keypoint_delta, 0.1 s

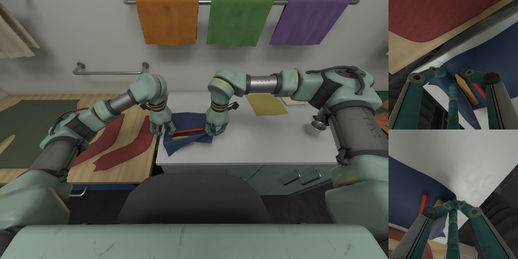R 88 464 348, 0 100 0, 1 0 -100, 0, tips 0 -6 148, 6 3 149, -9 5 150. L -136 485 372, 1 100 0, -2 0 100, 32, tips 0 24 147, 21 -12 146, -21 -12 146. Base. Head 0 52. Camera 969, 0 79 62, 100 0 0

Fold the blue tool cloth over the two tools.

R501501496500500523500500476t500520487i474485480m528484480 L500500500500500505500500496t500500500i501499500m500500500 B500500500
